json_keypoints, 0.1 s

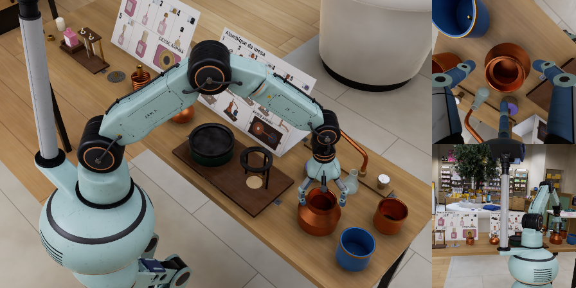R 385 -451 137, 1 -15 -99, -11 98 -15, 110, tips 0 -63 146, 55 32 147, -55 32 147. Base. Camera -460 -861 1307, 48 48 -73, 71 -71 0
{"arm": {"points": [383.8, -433.4, 256.1, 392.6, -514.9, 147.0, 378.1, -387.0, 127.9], "thumb": [0.0, -62.8, 146.5], "index": [54.7, 31.7, 146.9], "middle": [-54.6, 31.7, 147.0]}, "base": [0.0, 0.0, 0.000]}

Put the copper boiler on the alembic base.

{"arm": {"points": [385.0, -433.6, 241.1, 394.0, -514.9, 131.8, 379.6, -386.9, 113.0], "thumb": [0.0, -63.6, 147.0], "index": [54.9, 31.9, 146.9], "middle": [-54.9, 31.9, 146.9]}}
